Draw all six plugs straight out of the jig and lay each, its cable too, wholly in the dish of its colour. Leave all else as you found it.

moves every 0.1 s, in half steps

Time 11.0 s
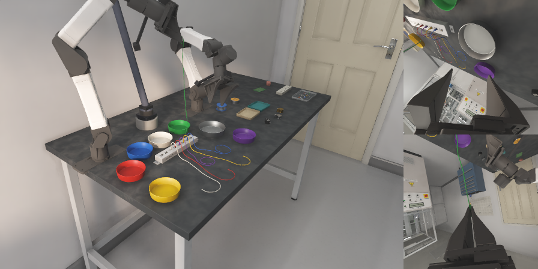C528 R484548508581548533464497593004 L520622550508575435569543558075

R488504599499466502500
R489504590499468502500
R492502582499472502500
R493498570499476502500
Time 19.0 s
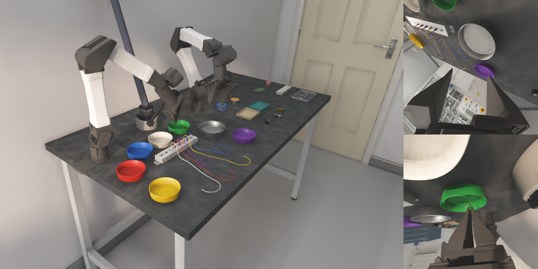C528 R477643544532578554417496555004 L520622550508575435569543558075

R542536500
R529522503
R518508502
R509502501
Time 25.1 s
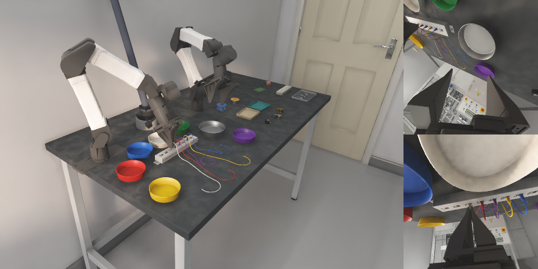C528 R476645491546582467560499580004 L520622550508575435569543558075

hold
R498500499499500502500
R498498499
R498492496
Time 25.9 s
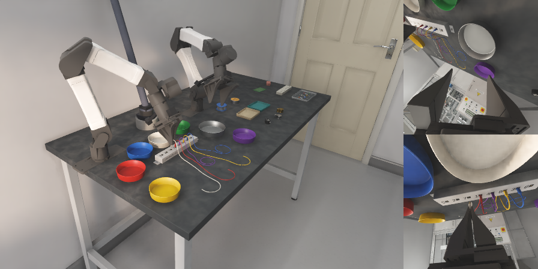C528 R477640490546582467560499580004 L520622550508575435569543558075

R510436485498496496500
R514424480496494492500
R520408478494490488500
R524400475490490486500
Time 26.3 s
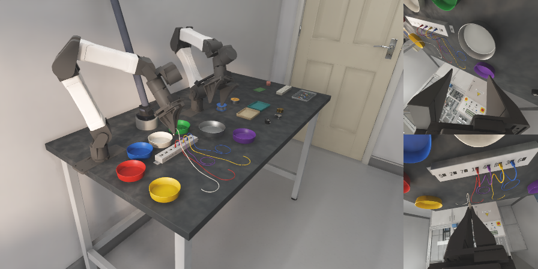C528 R480625487552578467555498583004 L520622550508575435569543558075

R523392477490490486500
R519390479490490486500
R518388481491488484500
R517390483491488484500
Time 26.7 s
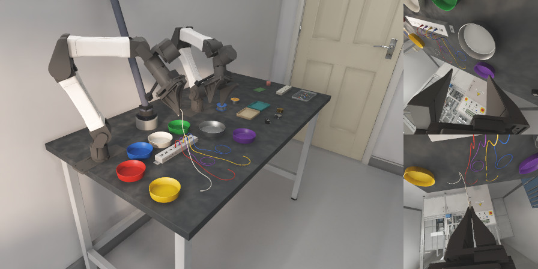C528 R484603483563570467549498587004 L520622550508575435569543558075

R516392484491490484500
R515394489491490484500
R516398487492490487500
R517406485494492488500
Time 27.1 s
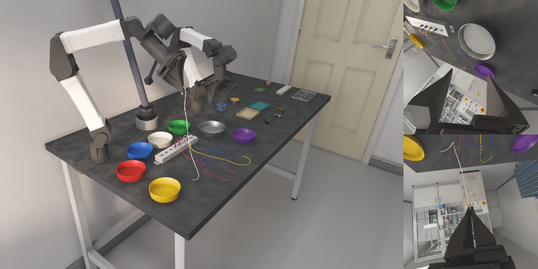C528 R488583480572562468542498591004 L520622550508575435569543558075

R519416479494492488500
R519422479495492489500
R516424484495492489500
R511424491495494489500
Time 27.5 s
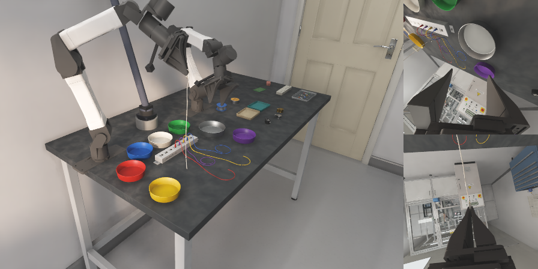C528 R492567477578555470537498593004 L520622550508575435569543558075

R500430500496494492500
R492436509496494492500
R484442516496492492500
R482450526497488491500
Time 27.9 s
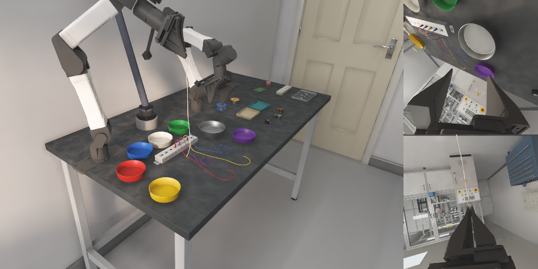C528 R490554479583549473532498595004 L520622550508575435569543558075

R480458532497486491500
R478468536496486492500
R473478540496484492500
R465486547498482492500
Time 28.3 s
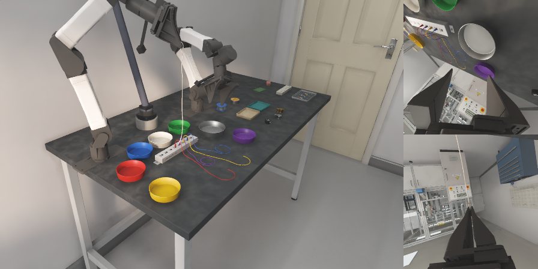C528 R485549487588544482521498598004 L520622550508575435569543558075

R455492554498480492500
R452498559498478492500
R452502562498478492500
R455502561498478492500
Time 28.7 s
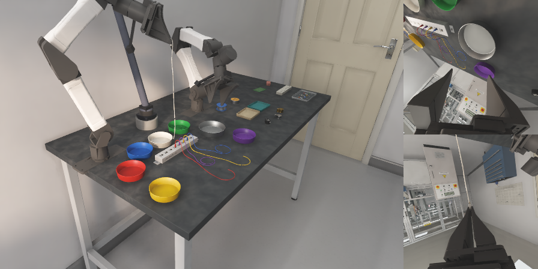C528 R476549499592539496505498600004 L520622550508575435569543558075

R459502557500480493500
R463502550500484493500
R469502542502488494500
R476502535501490496500
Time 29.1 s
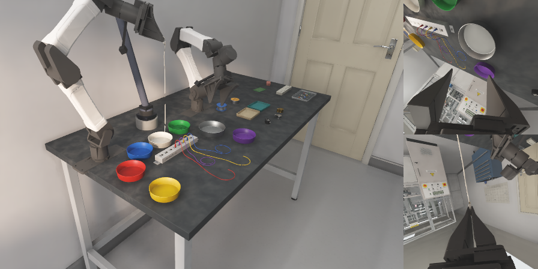C528 R469549509593535507494498600004 L520622550508575435569543558075

R482502526501492496500
R488502518499494497500
hold
hold
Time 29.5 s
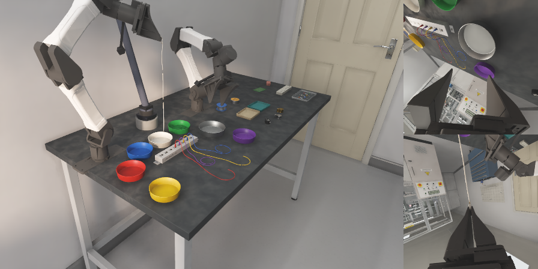C528 R467549512594534510490498599004 L520622550508575435569543558075

hold
hold
hold
hold
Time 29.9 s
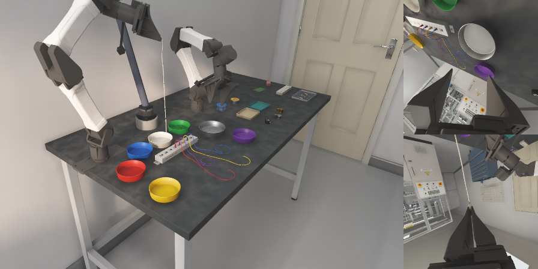C528 R467549512594534510490498599004 L520622550508575435569543558075

hold
hold
hold
hold
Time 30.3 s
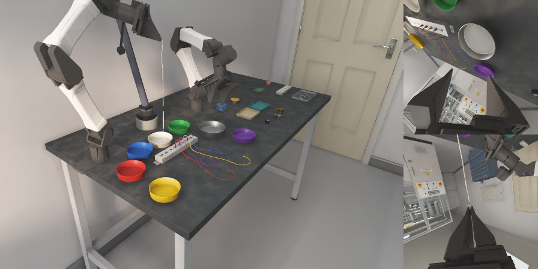C528 R467549512594534510490498599004 L520622550508575435569543558075

hold
hold
hold
hold
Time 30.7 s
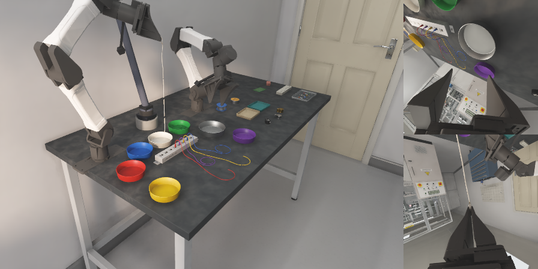C528 R467549512594534510490498599004 L520622550508575435569543558075

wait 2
R499514502501500503500
R499530502501500506500
R494548498500498510500
R492558490500500514500
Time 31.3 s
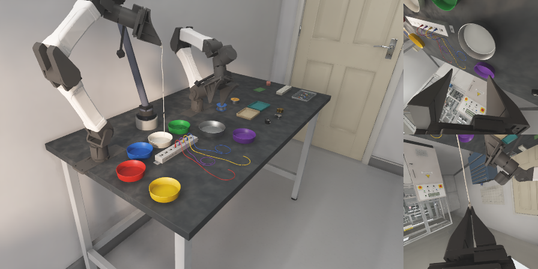C528 R467555512592537510490498599004 L520622550508575435569543558075

R489566478500500514500
R487570469500500514500
R488572468500500514500
R494570474500500517500
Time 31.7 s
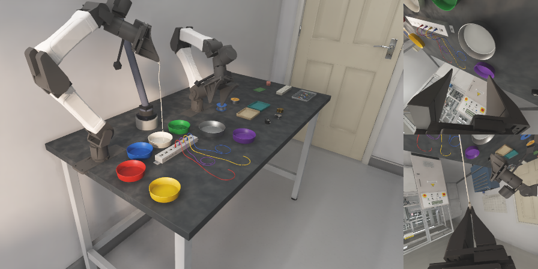C528 R465568507588547510490498599004 L520622550508575435569543558075

R505570493500500517500
R513568514500500514500
R515568535500498514500
R511568547500500514500
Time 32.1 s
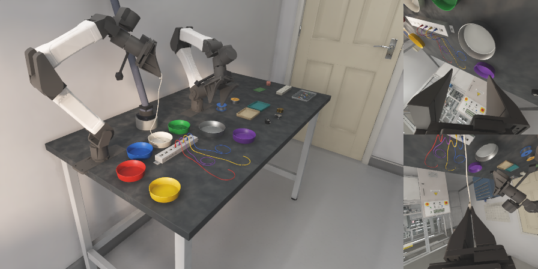C528 R466582509582556510490498599004 L520622550508575435569543558075

R498568549499500516500
R483570546499500516500
R479570537500498517500
R483570527500498517500
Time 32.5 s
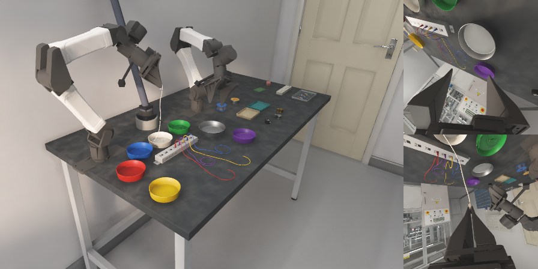C528 R464595517576564509490497599004 L520622550508575435569543558075

R488568511499500516500
R487568498499500516500
R479570485499498516500
R472570474499498516500
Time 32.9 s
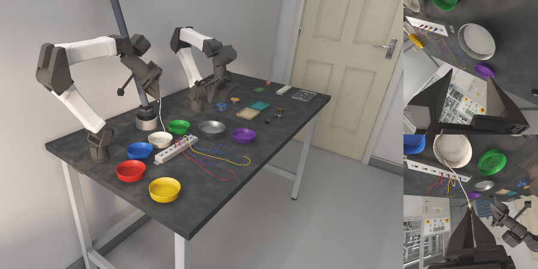C528 R461609517568573508490498600004 L520622550508575435569543558075

R479568471499500516500
R490568479501500516500
R500572486501500516500
R505570489500500514500
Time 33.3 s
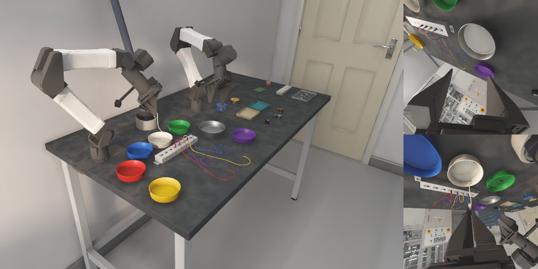C528 R458623512560580508491497600004 L520622550508575435569543558075

R502568489500500510500
R498566489498498506500
R496564492
R500558500
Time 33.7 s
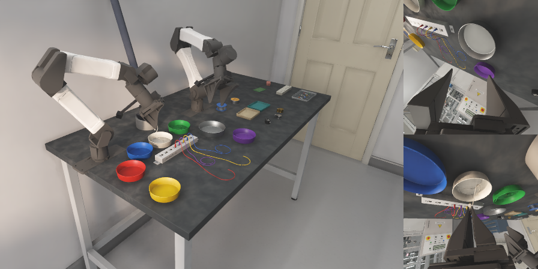C528 R458635511556583507490498599004 L520622550508575435569543558075

R509556504502500501500
R517554504
R519546504
R519536501
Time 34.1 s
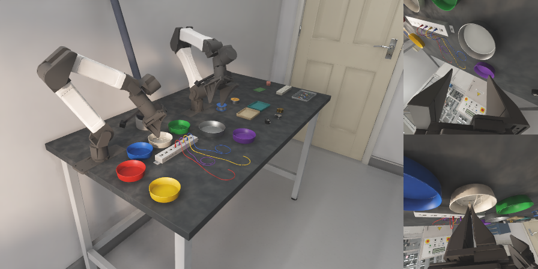C528 R461645511555583508490497599004 L520622550508575435569543558075

R514522500
R507512500500500500500
hold
R498504499
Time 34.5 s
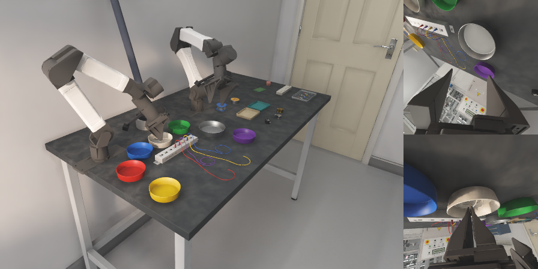C528 R463648512556583508490497599004 L520622550508575435569543558075

hold
hold
R499504497500500500518
hold
hold
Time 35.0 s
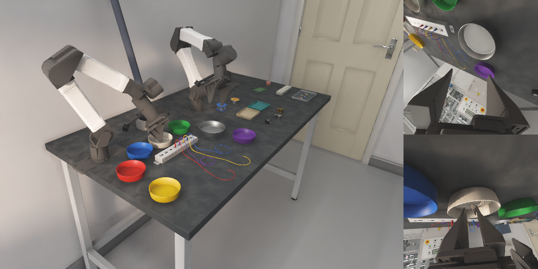C528 R463648512556582508490497599022 L520622550508575435569543558075

hold
R498498499
R498484499
R500464500
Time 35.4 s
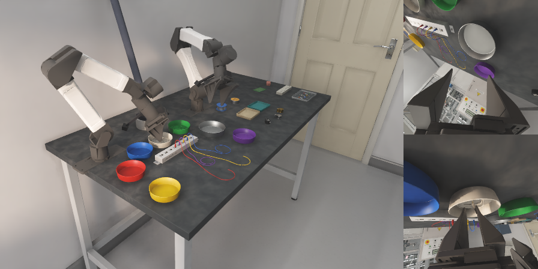C528 R463647511555583508490497599022 L520622550508575435569543558075

R504434501500502500500
R507416497500506500500
R512420489500524500500
R516438480498546499500
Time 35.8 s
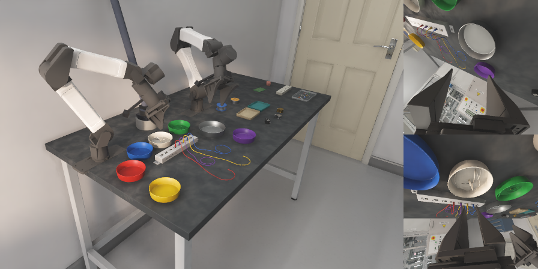C528 R465632510556583502501497600022 L520622550508575435569543558075

R520466470497558501500
R523490467497562501500
R522502469497564501500
R525508471497562501500
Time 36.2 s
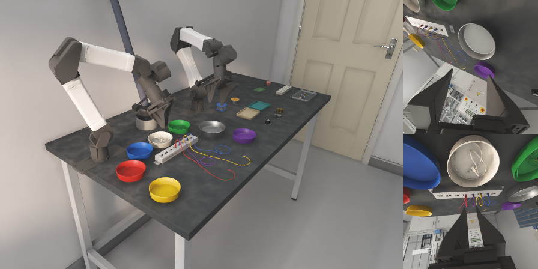C528 R469630504551583477542499591022 L520622550508575435569543558075

R535526471500548500500
R542546468500532500500
R540556470500518500500
R535556473500508500497
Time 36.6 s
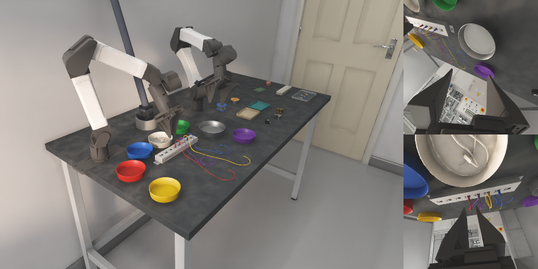C528 R477639499546582467560499580022 L520622550508575435569543558075

R522546479
R513534485
R507522493
R505516496
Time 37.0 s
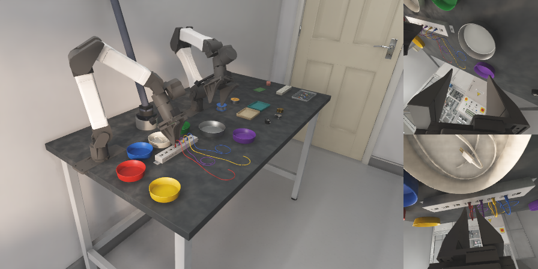C528 R480645496546582467560499580019 L520622550508575435569543558075

hold
hold
R498504499
hold
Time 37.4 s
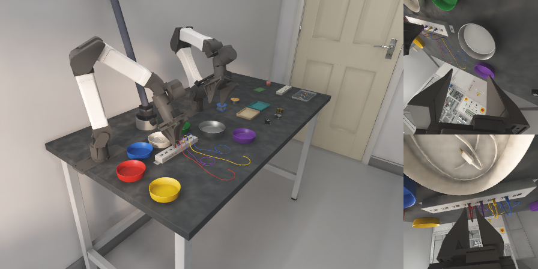C528 R480645496546582467560499580019 L520622550508575435569543558075

hold
hold
hold
hold
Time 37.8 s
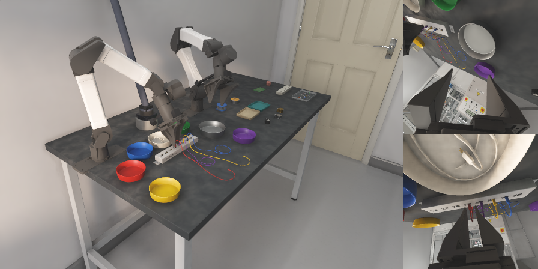C528 R480645496546582467560499580019 L520622550508575435569543558075

hold
hold
R498504499499500502496
R497502498
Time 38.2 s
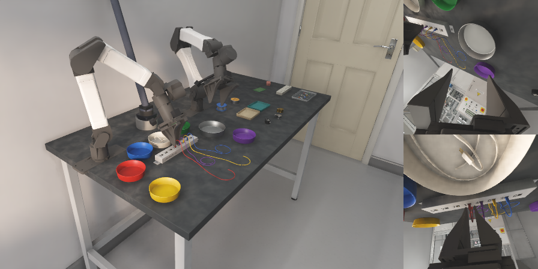C528 R480645496546582467560499580015 L520622550508575435569543558075

R498500496499500502500
hold
R498500499
R498500499499500502497
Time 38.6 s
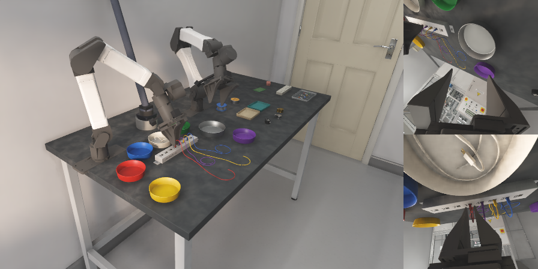C528 R479645496545583467560500580012 L520622550508575435569543558075

hold
R499500497500500500500
hold
R500500500500500500488
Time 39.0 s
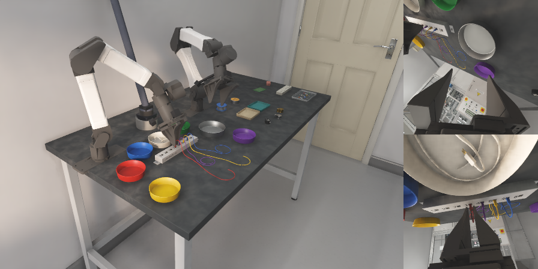C528 R479645496545583467559500580005 L520622550508575435569543558075

hold
hold
hold
R499498497
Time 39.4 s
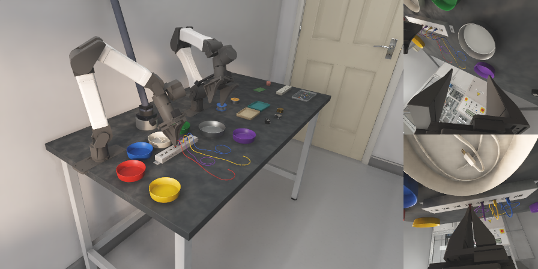C528 R479645496545583467560500580004 L520622550508575435569543558075

R499494497
R499488497
R499480497
R502468497
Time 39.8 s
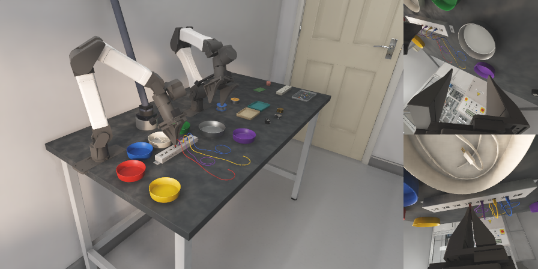C528 R480644496545583467560500580004 L520622550508575435569543558075

R505456493
R511444491498500496500
R515434489495500494500
R522418486491500492500
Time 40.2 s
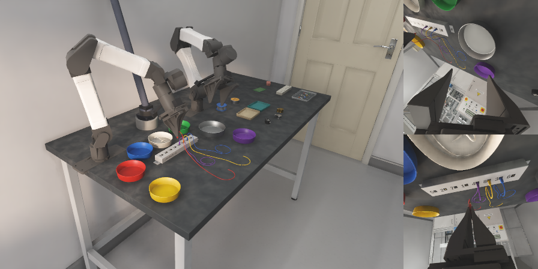C528 R482632494547581465559500580004 L520622550508575435569543558075

R526404484491500489500
R530392482490500486500
R526388479490500486500
R524388480490500486500
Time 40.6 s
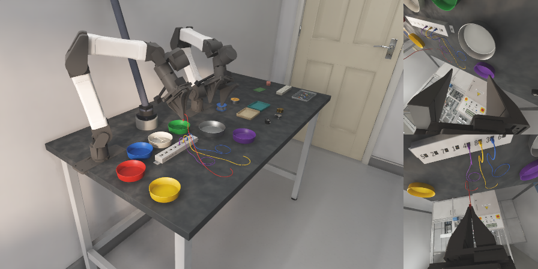C528 R488612491554574460559500581004 L520622550508575435569543558075

R520390482489502488500
R516392484489496488500
R514396483489484488500
R513402485491474489500
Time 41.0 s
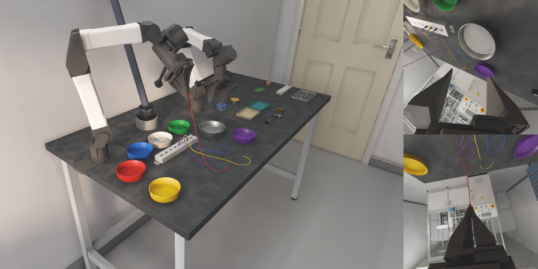C528 R491591488563566460554500584004 L520622550508575435569543558075

R515404486492472487500
R519404484494472488500
R521408483495472489500
R520418482495470489500
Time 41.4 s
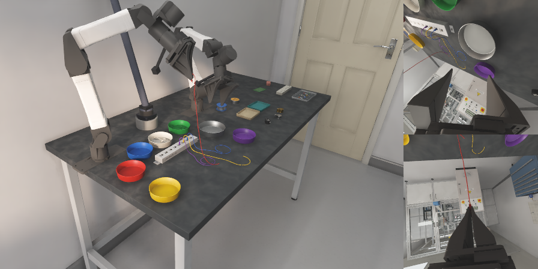C528 R495573485575560471536500593004 L520622550508575435569543558075

R514434487497464491500
R506444495497460493500
R502444501498458492500
R492434502500462490500
